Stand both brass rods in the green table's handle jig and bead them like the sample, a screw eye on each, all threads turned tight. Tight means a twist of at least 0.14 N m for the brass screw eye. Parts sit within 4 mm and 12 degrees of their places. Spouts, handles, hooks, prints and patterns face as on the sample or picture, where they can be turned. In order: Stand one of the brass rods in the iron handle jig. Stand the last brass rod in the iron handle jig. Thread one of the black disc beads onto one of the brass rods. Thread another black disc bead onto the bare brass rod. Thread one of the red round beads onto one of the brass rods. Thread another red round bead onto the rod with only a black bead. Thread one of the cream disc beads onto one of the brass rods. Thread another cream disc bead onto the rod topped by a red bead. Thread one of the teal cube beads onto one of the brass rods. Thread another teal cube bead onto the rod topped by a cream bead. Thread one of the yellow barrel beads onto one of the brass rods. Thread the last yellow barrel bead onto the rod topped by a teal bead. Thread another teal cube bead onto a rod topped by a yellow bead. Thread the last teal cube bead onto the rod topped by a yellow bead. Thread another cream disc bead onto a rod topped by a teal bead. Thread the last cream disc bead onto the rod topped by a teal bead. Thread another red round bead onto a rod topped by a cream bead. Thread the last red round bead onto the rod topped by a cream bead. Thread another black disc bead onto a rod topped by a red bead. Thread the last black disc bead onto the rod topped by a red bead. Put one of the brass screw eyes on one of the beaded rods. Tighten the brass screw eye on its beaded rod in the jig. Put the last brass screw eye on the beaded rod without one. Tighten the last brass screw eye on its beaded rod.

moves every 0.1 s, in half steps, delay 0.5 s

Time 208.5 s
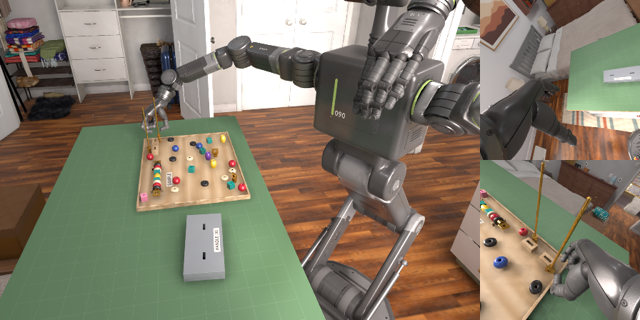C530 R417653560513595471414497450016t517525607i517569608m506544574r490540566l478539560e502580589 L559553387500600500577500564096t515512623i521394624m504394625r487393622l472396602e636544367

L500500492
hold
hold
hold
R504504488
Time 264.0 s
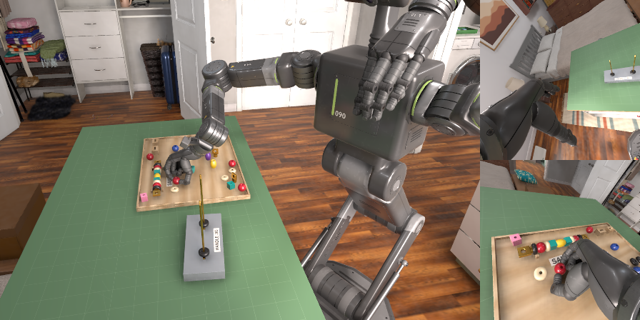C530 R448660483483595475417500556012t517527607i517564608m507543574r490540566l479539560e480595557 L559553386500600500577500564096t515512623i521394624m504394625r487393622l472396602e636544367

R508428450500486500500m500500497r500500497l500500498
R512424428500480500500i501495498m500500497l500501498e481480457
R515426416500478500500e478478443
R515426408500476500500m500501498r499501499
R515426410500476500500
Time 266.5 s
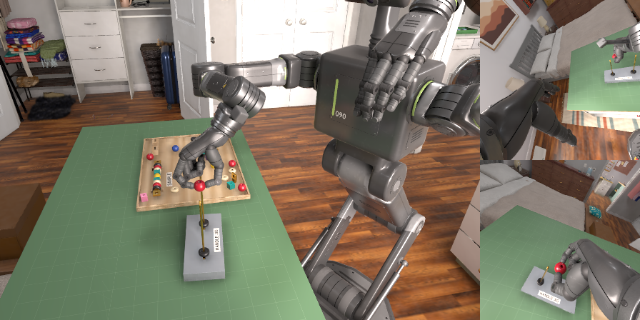C530 R478612405503595470400500491011t518529606i518564608m507545565r490543557l479541552e477578497 L559553385500600500577500564096t515512623i521394624m504394625r487393622l472396602e636544367

R503504470
R503508478
R500510492
R500510500
R498510504
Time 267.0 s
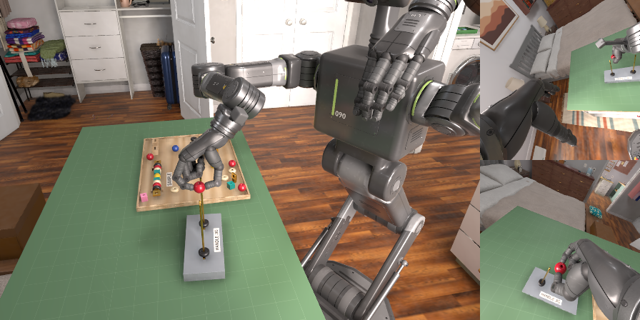C530 R478612404503595469400500491011t518529606i518564608m507545565r490543557l479541552e477579496 L559553386500600500577500564096t515512623i521394624m504394625r487393622l472396602e636544367

R500512504
R500510502
hold
hold
hold
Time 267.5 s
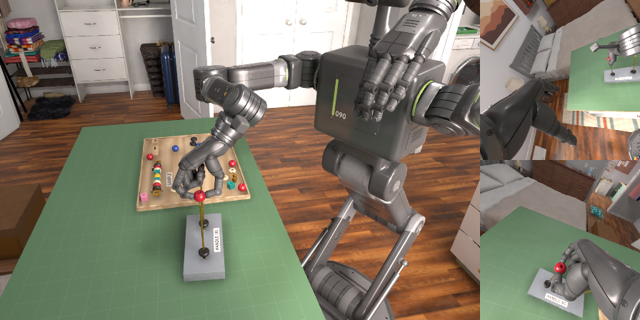C530 R479614400503595469400500491011t518529606i518564608m507545565r490543557l479541552e479580492 L559553386500600500577500564096t515512623i521394624m504394625r487393622l472396602e636544367

R502522504
R500550502
R500582502e502538500
R500596502e504544500
R500606504e504550504
R500606504e508554500
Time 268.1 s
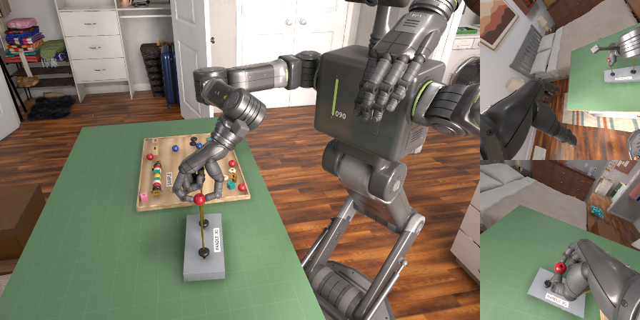C530 R478616399503595469400500491011t518529606i518564608m507545565r490543557l479541552e479581492 L559553386500600500577500564096t515512623i521394624m504394625r487393622l472396602e636544367

R500590502e508546500
R502568502
R500538502
hold
hold
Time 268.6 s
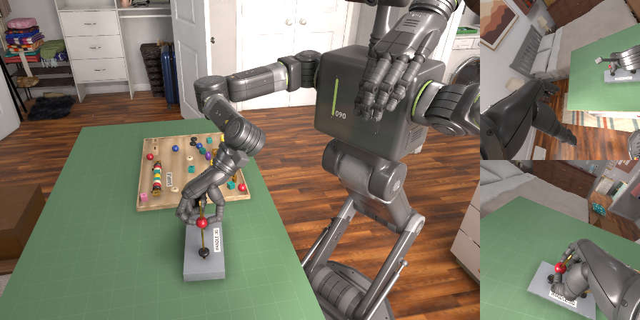C530 R479635399503595470400500491011t518529606i518564608m507545565r490543557l479541552e480590493 L559553386500600500577500564096t515512623i521394624m504394625r487393622l472396602e636544367

hold
hold
hold
R500500504t500501500i501497499
R500502504t500499500i500499500
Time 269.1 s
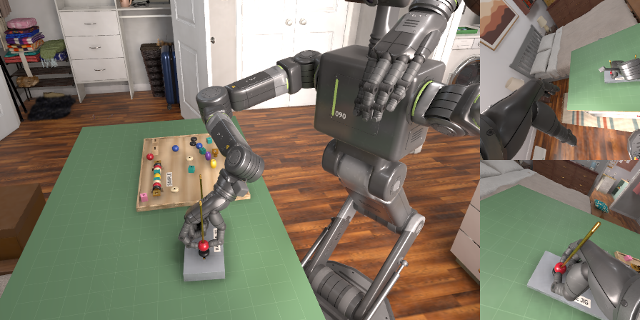C530 R479650399503595469400500491011t518529606i518564608m507545565r490543557l479541552e481597493 L559553386500600500577500564096t515512623i521394624m504394625r487393622l472396602e636544367

R500504502i500501500
R500504502t500498500i500502500
R500504502t500498500i500503500
R500498504t499497500
R500474512t499495500i499506500m500499503r500500502l500499502
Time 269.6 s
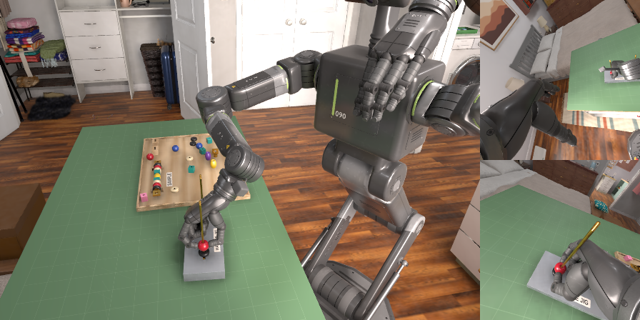C530 R479650400503595469400500491011t518528607i518564608m507545565r490543557l479541552e481597493 L559553386500600500577500564096t515512623i521394624m504394625r487393622l472396602e636544367

R499444518i499505499m500499506l501498503
R497412518m500500506r500497504l501497503e486454512
R500394510m500500505r500499504l501498503e488444504
R500384506m500500504r500500502l500500502e492438498
R500384506r500500502l500500502e494440500
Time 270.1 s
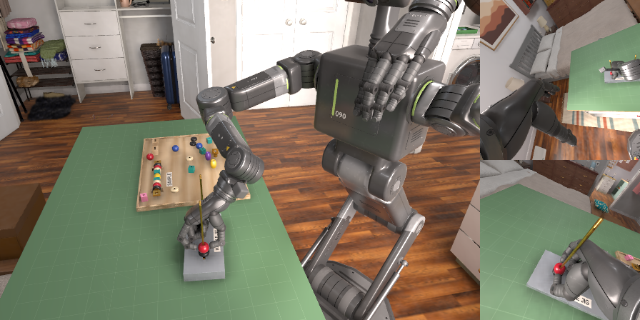C530 R479650400503595469400500491017t517525607i518568608m507545565r490543557l478541552e481598493 L559553386500600500577500564096t515512623i521394624m504394625r487393622l472396602e636544367

R498382510r500500502
R491390520500498500500l500500501
R476420549500494502500r500500502l500501501
R459454581500490504500
R447486602500488504500l500501501e470498611
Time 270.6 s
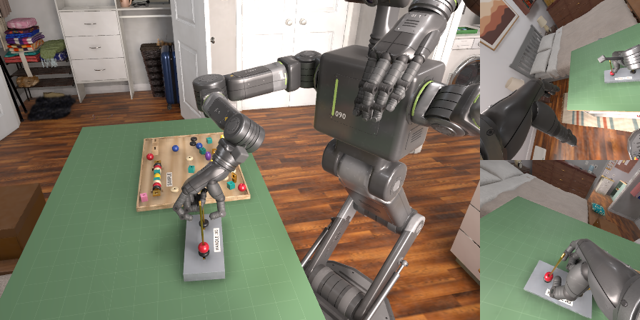C530 R478628402503595469400500491022t517521607i517573607m507544574r490541562l479538557e478588495 L559553386500600500577500564096t515512623i521394624m504394625r487393622l472396602e636544367

R445502606500488504500r500499501e476506623
R447514606500488504500e486510624
R449522602498488504500e496516624
R449530600498488504500e504518628
R449538600498488504500e514518625
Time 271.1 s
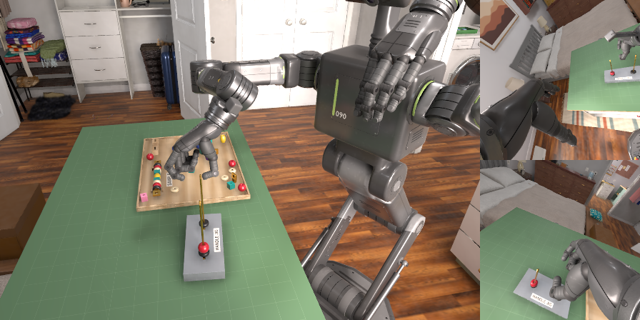C530 R473609413503595469401498486022t517521607i517573607m507544574r490541565l478539559e475578504 L559553385500600500577500564096t515512623i521394624m504394625r487393622l472396602e636544367

R449540600500488504500
R449538598498488504500
R449542598498488504500
R449540598498488504500
R451540596500488504500
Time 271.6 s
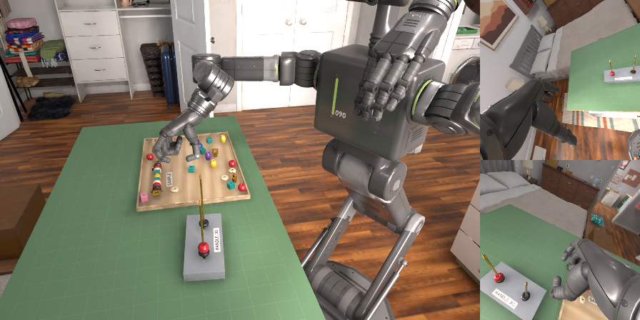C530 R461614437502595468403494476022t517521607i517573607m507544574r490540566l478539559e472581534 L559553386500600500577500564096t515512623i521394624m504394625r487393622l472396602e636544367

R449540596498488504500
R449540596498488502500
R447540600498490504500
R449540598500488504500
R451542596500488504500
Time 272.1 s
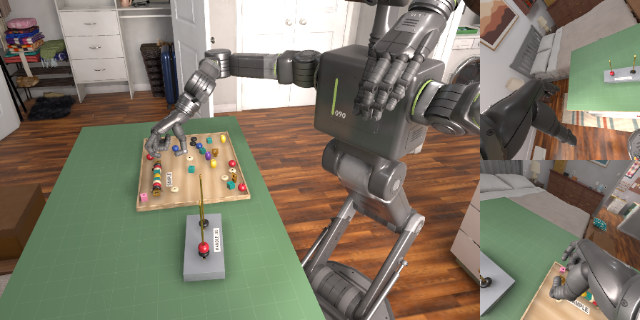C530 R448624461502595467406491467022t517521607i517573607m507544574r490540566l478539559e480584562 L559553386500600500577500564096t515512623i521394624m504394625r487393622l472396602e636544367

R449540596498488504500
R449540596498488504500
R449540596498488504500
R449542596500488504500
R451542592500488504500
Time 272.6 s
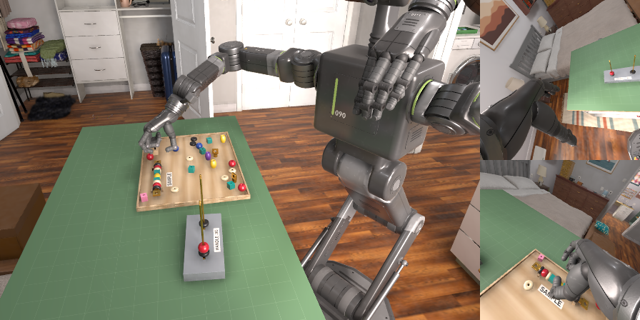C530 R437634485503594467410488457022t517521607i517573607m507544574r490540566l478539559e492582580 L559553386500600500577500564096t515512623i521394624m504394625r487393622l472396602e636544367

R455544585500490504500
R464546567498492504500
R477544545
R487530524
R496512506
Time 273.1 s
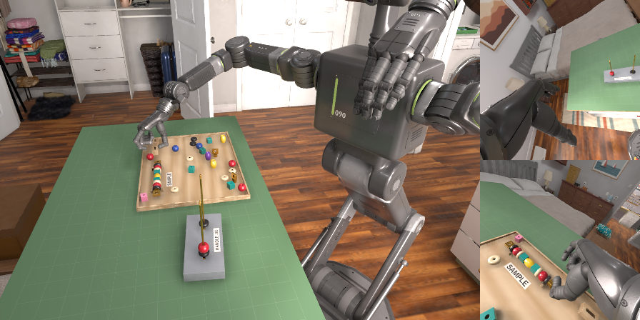C530 R425644509503594466415485449022t517521607i517573607m507544574r490540566l478539559e499580587 L559553386500600500577500564096t515512623i521394624m504394625r487393622l472396602e636544367

hold
hold
hold
hold
hold
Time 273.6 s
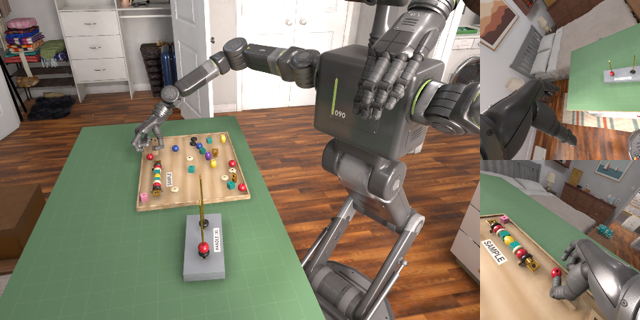C530 R418653522503594465418482446022t517521607i517573607m507544574r490540566l478539559e498581586 L559553386500600500577500564096t515512623i521394624m504394625r487393622l472396602e636544367

R502498494
hold
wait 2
R498508498
R498518500
R498526500
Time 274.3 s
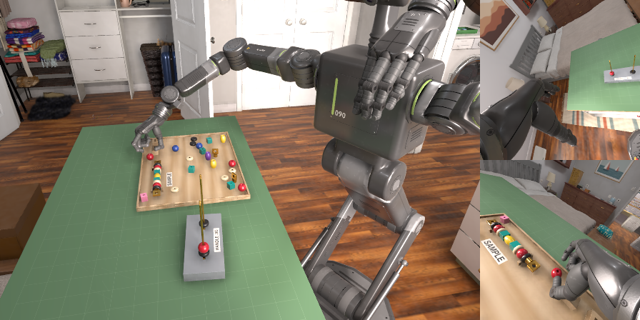C530 R418654521503594465418483446022t517521607i517573607m507544574r490540566l478539559e498581585 L559553386500600500577500564096t515512623i521394624m504394625r487393622l472396602e636544367

R500524500
R500520498
R500514498
R500508498
hold
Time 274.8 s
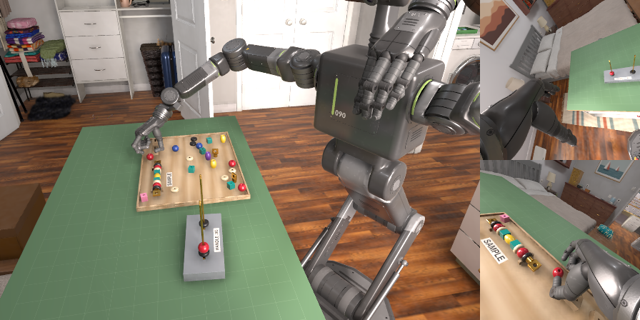C530 R418656521503594465418482446022t517521607i517573607m507544574r490540566l478539559e497582585 L559553386500600500577500564096t515512623i521394624m504394625r487393622l472396602e636544367

hold
hold
Rt501505499i501495500
hold
Rt500504500i500495500
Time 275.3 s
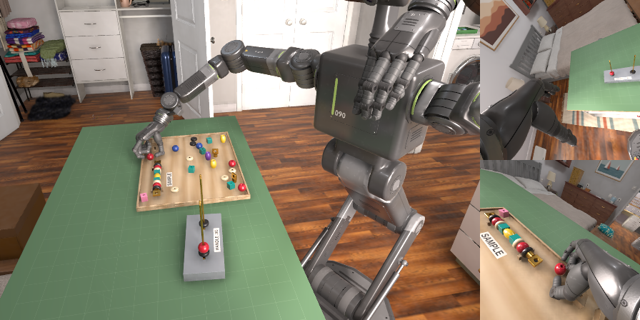C530 R418660521503594465418483446022t517521607i517573607m507544574r490540566l478539559e496583583 L559553386500600500577500564096t515512623i521394624m504394625r487393622l472396602e636544367

Rt500502500i500495500
Ri500495500
Rt500502500i500495500
Rt500499500i500499500
Rt500501499i500499499m500500499r500500499l501500499
Rt500503498i500497498m500500497r500500497l501500497
Rt500503499
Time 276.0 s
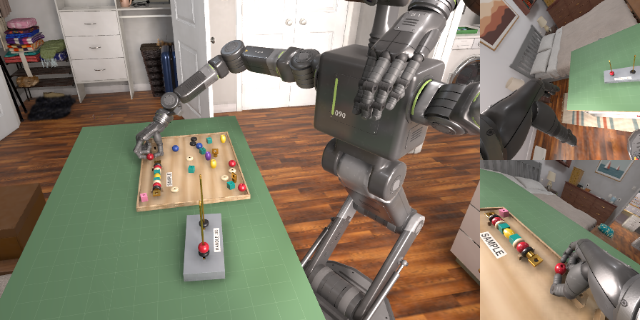C530 R418660521503594465418483446014t517526606i517566607m507544574r490540566l478539559e496583583 L559553386500600500577500564096t515512623i521394624m504394625r487393622l472396602e636544367

R500488498t500503499i500496499m500500497r500500497l500500497
R500470498i501496499m500500497r500500497
R508452488500502500500m500500497r500500497l500500498
R523444467500504500500t500502499i501495498m500500497r500500497l501501498
R536444447500508500500
R544452433500510500500m500500497r500501498l500501498
